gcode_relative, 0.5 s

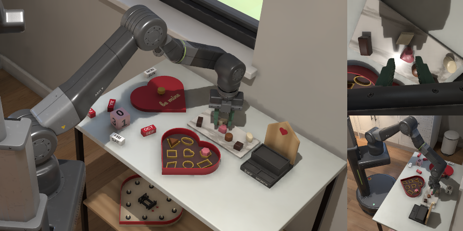R 418 -561 57, 0 0 -100, -3 -100 0, 37. Base. Camera -1076 -381 1360, 76 -1 -65, 4 -100 6

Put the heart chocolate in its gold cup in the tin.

G91 G1 X1.6 Y-2.6 Z-0.4 A-0.1 B0.3 C6.6 S36.9
